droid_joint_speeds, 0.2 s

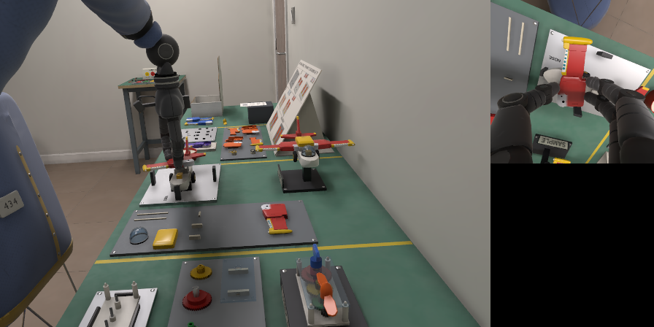R joints 135 10 -97 119 -67 39 94, 489 140 91, 0 1 -100, -34 94 1, 45, tips 0 -34 176, 15 33 178, -15 33 178. Torso joints 340. Base. Camera 728 -858 398, -6 95 -32, 100 4 -6

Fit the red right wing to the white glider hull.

[-0.05, -0.19, 0.21, 0.01, 0.00, -0.03, 1.05, 0.80, 0.000, 0.000, 0.000, 0.000, 0.000, 0.000, 0.000, 0.000, 0.000, -0.007, 0.000, 0.000, 0.00]
